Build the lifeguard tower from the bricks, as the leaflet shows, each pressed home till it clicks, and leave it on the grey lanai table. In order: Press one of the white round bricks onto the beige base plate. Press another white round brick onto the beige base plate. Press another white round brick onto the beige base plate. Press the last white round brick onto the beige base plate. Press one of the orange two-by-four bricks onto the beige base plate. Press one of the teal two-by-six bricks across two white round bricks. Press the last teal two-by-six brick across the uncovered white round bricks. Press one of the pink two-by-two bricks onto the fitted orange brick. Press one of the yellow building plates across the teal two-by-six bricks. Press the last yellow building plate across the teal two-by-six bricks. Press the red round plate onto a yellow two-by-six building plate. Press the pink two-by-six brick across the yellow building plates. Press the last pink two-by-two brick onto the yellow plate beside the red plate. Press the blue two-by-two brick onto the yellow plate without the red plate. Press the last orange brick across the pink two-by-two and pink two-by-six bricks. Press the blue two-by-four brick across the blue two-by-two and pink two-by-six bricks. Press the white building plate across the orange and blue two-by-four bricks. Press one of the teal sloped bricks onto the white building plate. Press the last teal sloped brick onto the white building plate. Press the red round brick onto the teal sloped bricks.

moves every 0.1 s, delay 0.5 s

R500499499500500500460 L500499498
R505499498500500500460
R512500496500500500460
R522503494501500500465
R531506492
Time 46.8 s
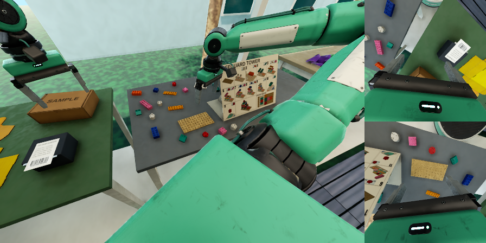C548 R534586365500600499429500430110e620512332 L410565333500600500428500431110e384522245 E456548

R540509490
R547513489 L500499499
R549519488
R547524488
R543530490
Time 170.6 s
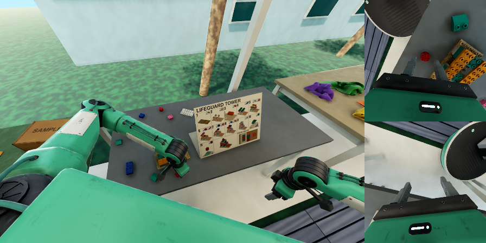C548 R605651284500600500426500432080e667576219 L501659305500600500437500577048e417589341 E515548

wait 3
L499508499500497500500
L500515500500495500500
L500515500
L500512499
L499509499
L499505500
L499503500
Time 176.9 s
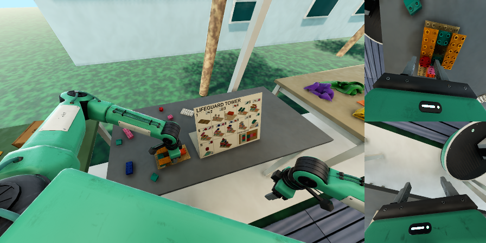C548 R605651284500600500426500432080e667576219 L495655323500600500467500594049e406577340 E515548

L454490526500520500500e455479475
L450494530500521500500
L450497530500521500500
L450499530500521500500
L449501530500521500500
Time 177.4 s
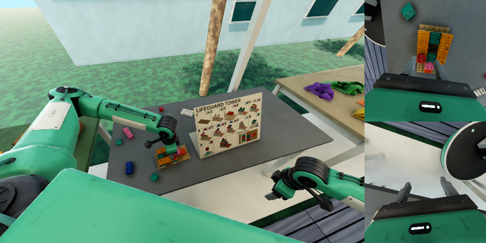C548 R605651284500600500426500432080e667576219 L490646326500600500475500597049e400571338 E515548

L449502530501521500500e475493472
L450504530501521500500e479493475
L450505530501521500500
L450508530500520500500
L451510530500521500500
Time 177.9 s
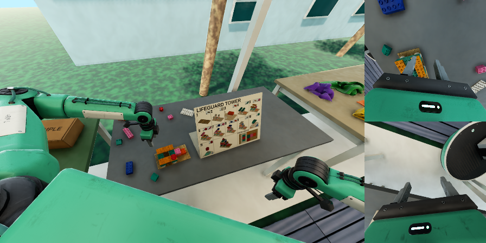C548 R605651284500600500426500432080e667576219 L464643342500600500514500599049e377563321 E515548

L454512529501521500500
L460515524501519501500
L468518518501516501500
L481519511501510500500
L492517505501505500500
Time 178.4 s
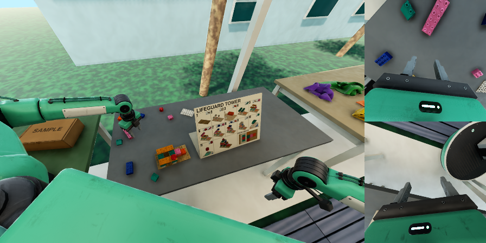C548 R605651284500600500426500432080e667576219 L437646359500600499550500586049e365561307 E515548

L498511501e503500505
L500506499
hold
hold
hold
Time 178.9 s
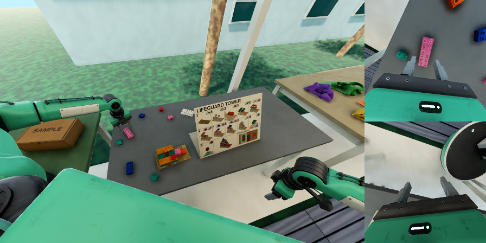C548 R605651284500600500426500432080e668576219 L417656371500600500575500567049e364563304 E515548

hold
L501499499
L502499499
hold
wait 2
L499506498
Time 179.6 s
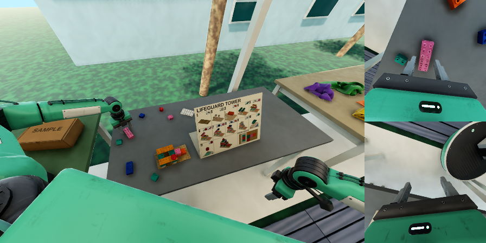C548 R605651284500600500426500432080e668576219 L417659371500600500576500565049e365563306 E515548

L498513498
L499514498
L500510499
L500506499
L500503499
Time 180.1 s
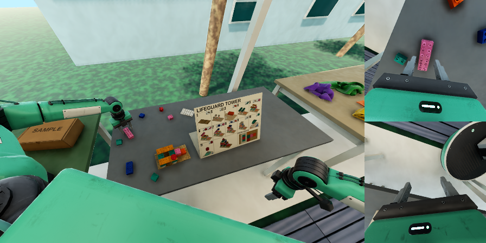C548 R605651284500600500426500432080e668576219 L417659371500600500576500565049e365563306 E515548

hold
hold
L500499499500500500460
L500499499500500500460
L500499500500500500460
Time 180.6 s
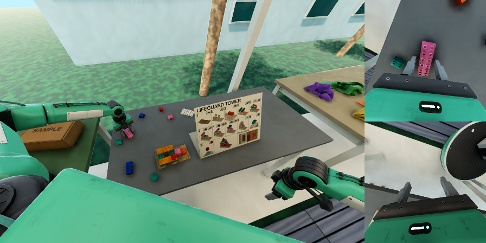C548 R605651284500600500426500432080e668576219 L417665371500600500576500565049e366565307 E515548

L500499500500500500490
L500499499500500500490
L500499499500500500490
hold
hold
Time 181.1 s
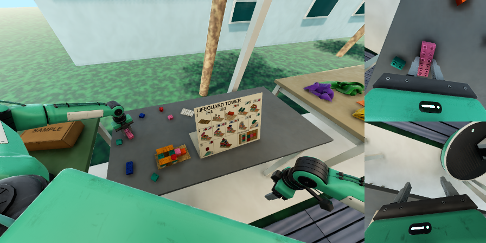C548 R605651284500600500426500432080e668576219 L417666371500600500576500565031e366565307 E515548

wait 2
L500490499
L501481498
L504470496500501500500
L509464492500502500500
L523464482500504500500
L535469472500506500500e499493499
L543476467500508500500e503495505
L546482466499508500500e507495512
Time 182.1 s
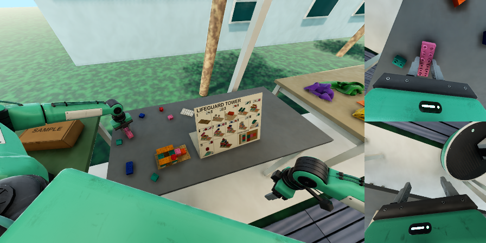C548 R605651284500600500426500432080e668576218 L417662371500600500576500565031e365564306 E515548

L547487465499508500500
L546489464500508500500
L547492464500507500500
L547495464499507500500
L547498464499508500500
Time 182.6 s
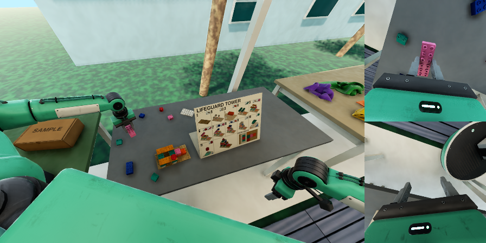C548 R605651285500600500426500432080e668576219 L431645360500600501581500558031e363560304 E515548

L546501465500508500500e534503535
L542506469500507500500
L534510474499506499500
L520516483499504499500
L508519492500502500500
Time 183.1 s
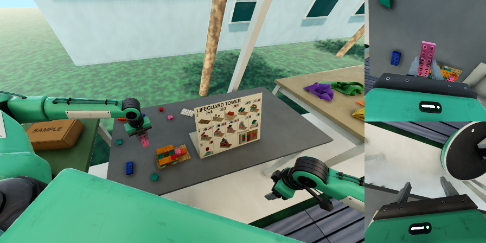C548 R605651285500600500426500432080e668576219 L457640341499600500589500546031e371561315 E515548

L502515497
L500509499
L499505500
hold
hold
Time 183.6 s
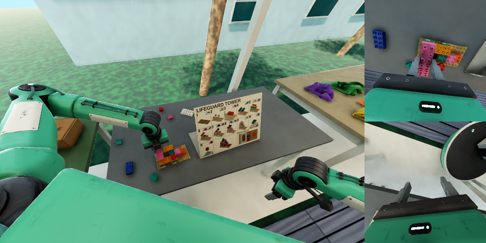C548 R605651284500600500426500432080e667576219 L477644327500600499594501535031e387565330 E515548

hold
hold
hold
hold
L498500499
